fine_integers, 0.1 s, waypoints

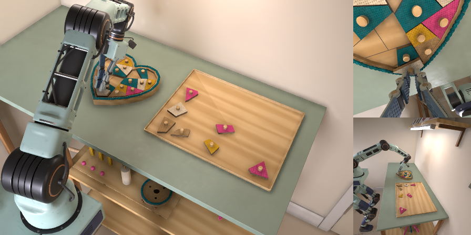R 504 228 71, -46 8 -89, -18 -98 0, 13. Base. Camera -189 -450 974, 58 30 -75, 50 -87 4
50394,22809,7087,-29954,2713,7381,1255,0,0,0

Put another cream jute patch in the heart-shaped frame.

50401,22816,5992,-29953,2598,7448,0,7,59,0
